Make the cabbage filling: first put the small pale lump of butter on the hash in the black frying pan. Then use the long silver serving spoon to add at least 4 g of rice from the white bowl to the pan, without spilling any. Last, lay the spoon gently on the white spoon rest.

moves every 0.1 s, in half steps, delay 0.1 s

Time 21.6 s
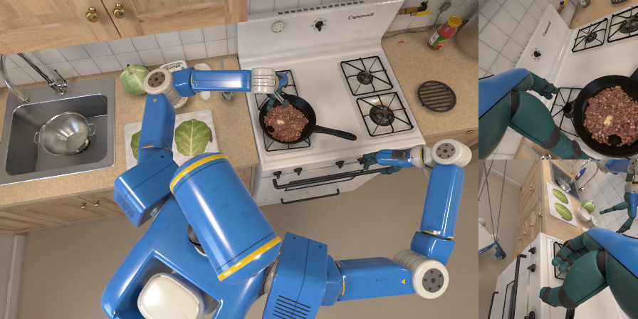C568 R609714322500600500408500539038t515520624i521574625m504574625e608689240 L532712394500600500446499416096t515512623i521394624m504394625e438680383

B499512442
B498514433
B498515428
B498516426
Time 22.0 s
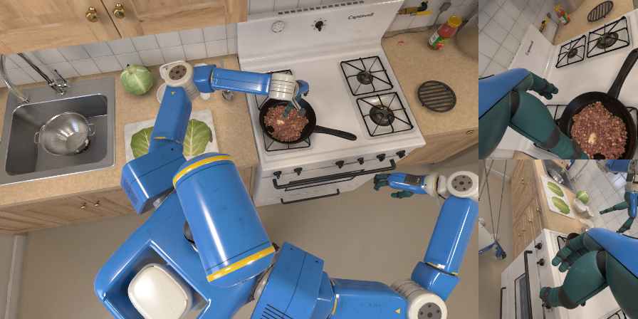C568 R614714299500600500416500555038t515520624i521574625m504574625e598689217 L551712383499600500432499427096t515512623i521394624m504394625e457680390

B499515429
B499513437
B499511447
B499508460
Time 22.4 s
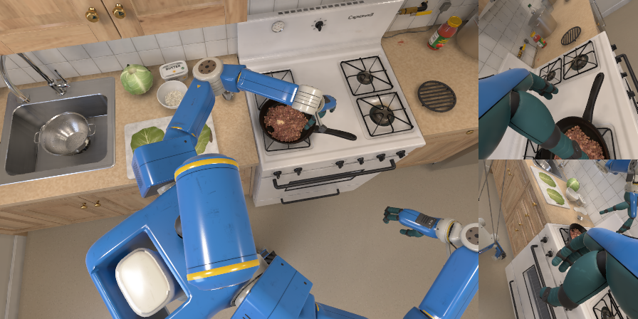C568 R615714273500600500429500570038t515520624i521574625m504574625e585689197 L569712368499600500419499442096t515512623i521394624m504394625e478680393

B499505474
hold
hold
hold
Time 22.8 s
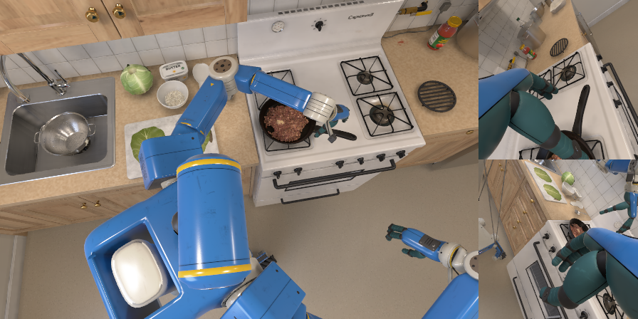C568 R614714264500600500433500574038t515520624i521574625m504574625e581689192 L574712363499600500415500447096t515512623i521394624m504394625e483680393

B500500500
Le504522496
Le513548489
Le518564483
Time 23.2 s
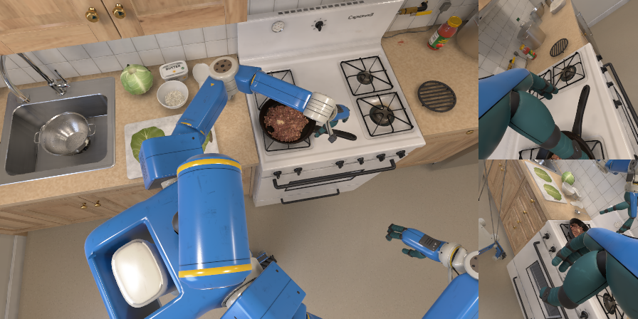C568 R614714264500600500433500574038t515520624i521574625m504574625e581689192 L575712363499600500415499447096t515512623i521394624m504394625e484685392

Le518570480
Le520570474
Le518560474
hold
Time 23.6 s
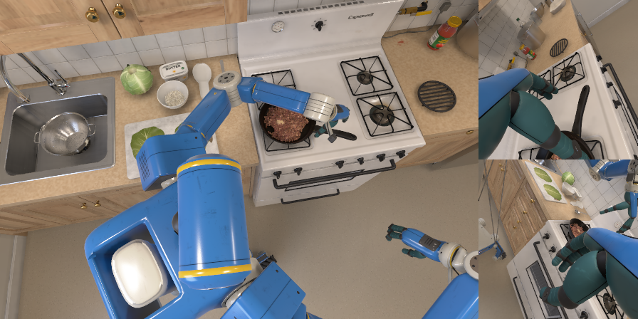C568 R614714264500600500433500574038t515520624i521574625m504574625e581689192 L575712363500600500415499447096t515512623i521394624m504394625e487698388

hold
hold
L491500505500496500500t500496501i500504501m500505500
L487504511500492502500t500489501i500512501m500512500
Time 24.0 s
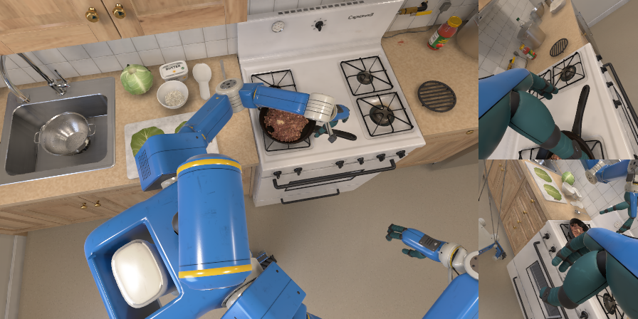C568 R614714264500600500433500574038t515520624i521574625m504574625e581689192 L575712363499600500415499447096t515512623i521395624m504394625e487699387

L478510520498486502500t500489501i500514501m500512500
L469516529496480504500t500488500i500511500m500512500
L458524542495472506500t500489500i500511500m500512500
L451526550493468505500t500488500i500511500m500512500e462504517
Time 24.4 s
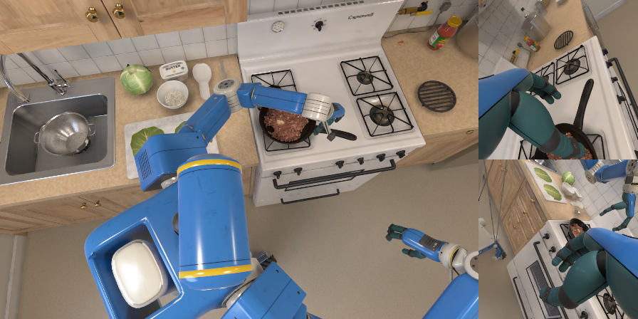C568 R615714264500600500433500574038t515520624i521574625m504574625e581689192 L570715367497600498422497438072t515497624i521411626m504409625e483701389

L445530553493464505500t500488500i500511500m500512500e451488526
L443532555493462507500t500489500i500512500m500512500e447470531
L443534555493462507500t500490500i500512500m500512500e447462529
L445532555493462507500t500491500i500513500m500512500e452474522
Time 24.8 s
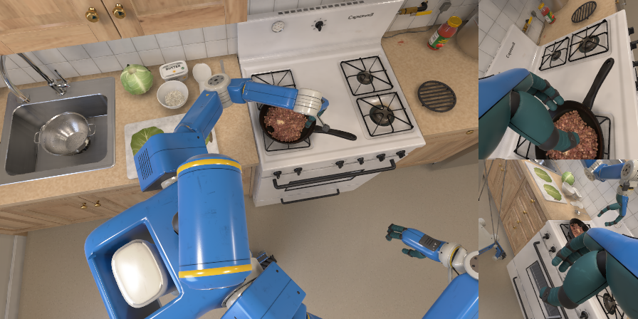C568 R614714264500600500433500574038t515520624i521574625m504574625e581689192 L560722377494600492441490420043t515483625i521426626m504425625e473696394

L445530555493462507500t500490500i500506500m500507500e456482516
L445532555491462507500t500490500i500506500m500505500e457484514
L443530557491460505500t500498499i500505499m500502499e455486512
L443528557492462503500t501487496i500512496m500507498
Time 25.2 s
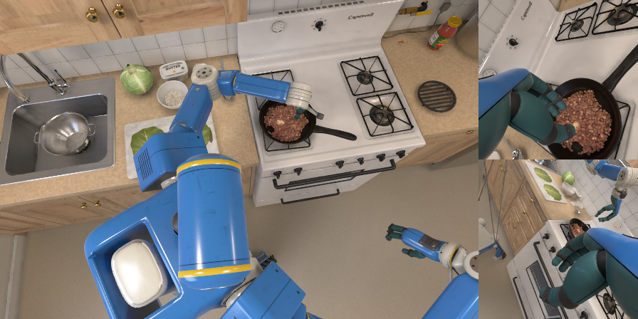C568 R614714264500600500433500574038t515520624i521574625m504574625e581689192 L549728388493599485465483408021t515472625i521436626m504435625e463693397

L443526555492462503500t500496499i500503499m500502500
L443526555492462503500t501487497i500507498m500504499
L443524555490462501500t502481493i499511496m500505498
L443524555490462501500t499502501i500497501m500500501
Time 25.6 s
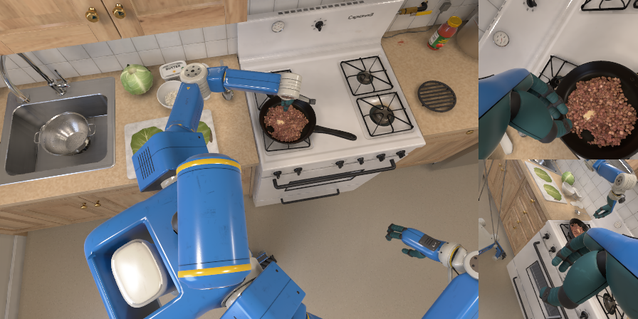C568 R614714264500600500433500574038t515520624i521574625m504574625e581689192 L538734399496597477491477403004t516461622i521445623m504440624e453694398

L443524555490462501500t499511504i500490503m500496502
L443524553492462501500
L443524555492462501500
L441524555490462501500
